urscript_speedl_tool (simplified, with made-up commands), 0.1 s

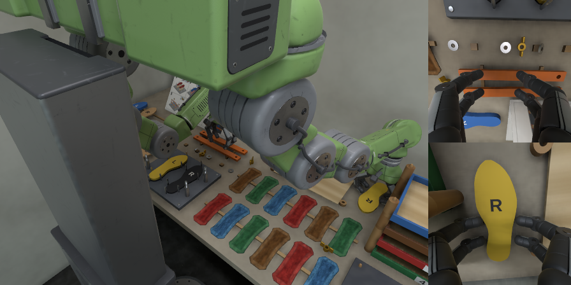R 525 708 662, 0 100 0, -67 0 74, 48, tips 18 -32 131, 18 32 131, -18 32 132, -18 -32 131. L 18 650 905, 0 100 -1, -74 0 67, 55, tips 19 35 146, 18 -35 146, -18 -36 146, -18 36 146. Base. Camera 709, -1 59 81, 100 1 0

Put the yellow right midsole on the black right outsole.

right: speedl(in_tool([0.002, -0.001, 0.022, 0.00, 0.00, 0.00]), a=5)
right: rq_move(173)
right: set_thumb([0.000, 0.000, 0.000])
right: set_index([0.000, -0.022, 0.003])
right: set_middle([0.000, -0.013, -0.002])
right: set_ring([0.000, 0.017, 0.003])
left: speedl(in_tool([0.000, 0.000, 0.000, 0.00, 0.00, 0.00]), a=5)
left: rq_move(144)
left: set_thumb([0.000, 0.000, 0.000])
left: set_index([0.000, 0.000, 0.000])
left: set_middle([0.000, 0.000, 0.000])
left: set_ring([0.000, 0.000, 0.000])
set_base([0.000, 0.000, 0.00])
